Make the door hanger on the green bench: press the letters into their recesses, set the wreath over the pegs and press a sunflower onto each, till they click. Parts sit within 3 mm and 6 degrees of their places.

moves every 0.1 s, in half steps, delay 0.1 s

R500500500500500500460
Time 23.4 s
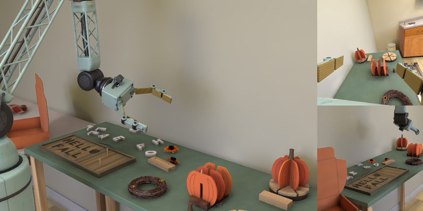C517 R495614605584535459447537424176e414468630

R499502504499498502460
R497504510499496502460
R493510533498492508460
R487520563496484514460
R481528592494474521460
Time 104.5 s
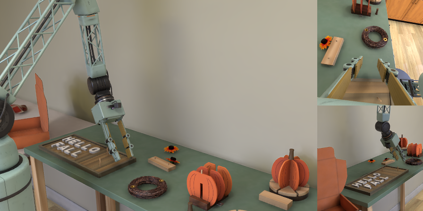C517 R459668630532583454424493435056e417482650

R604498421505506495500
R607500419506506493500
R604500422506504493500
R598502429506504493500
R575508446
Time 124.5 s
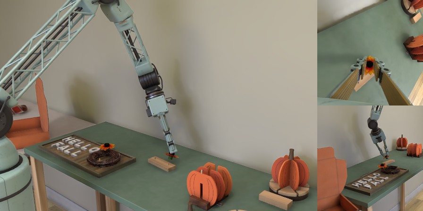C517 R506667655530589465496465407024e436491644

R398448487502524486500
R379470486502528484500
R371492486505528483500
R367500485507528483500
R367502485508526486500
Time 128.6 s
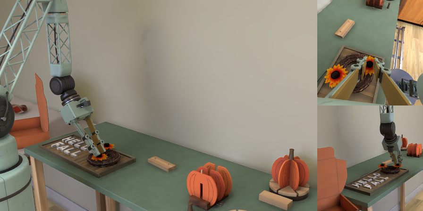C517 R425667646547583469445500417024e383479666

R502504501503500503509
hold
R501500498
hold
R500494500
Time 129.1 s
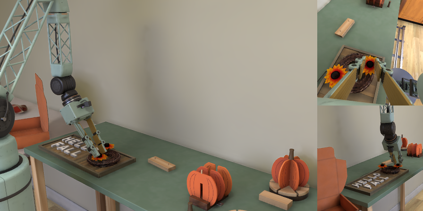C517 R425668646546584470445501417034e384479665

R499486502
R497464503
R492442506500500500537
R480418511
R470408519
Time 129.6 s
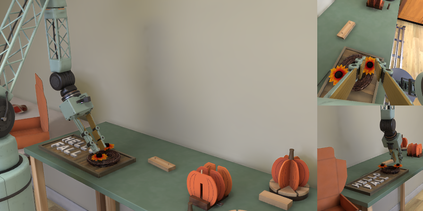C517 R424658646546584471445501417034e378468654

R465412524
R465428524
R475456516
R485478508
R495494503
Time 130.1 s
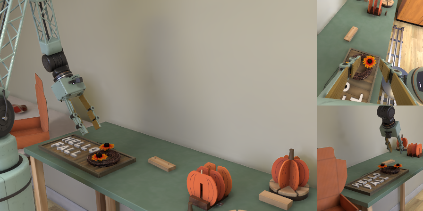C517 R416640651546584471445501417070e367457639

hold
hold
hold
hold
hold
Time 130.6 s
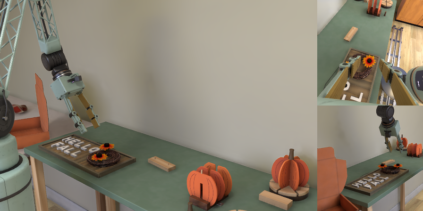C517 R415640652546584470445501417070e367457639

hold
hold
hold
hold
hold
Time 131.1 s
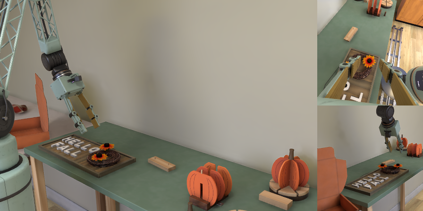C517 R415640652546584470445501417070e367457640

hold
hold
hold
hold
hold
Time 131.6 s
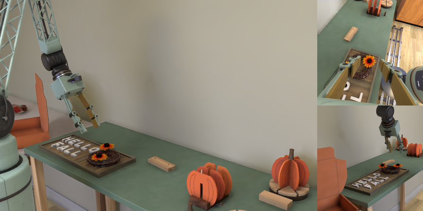C517 R415640652546584470445501417070e367457640

done
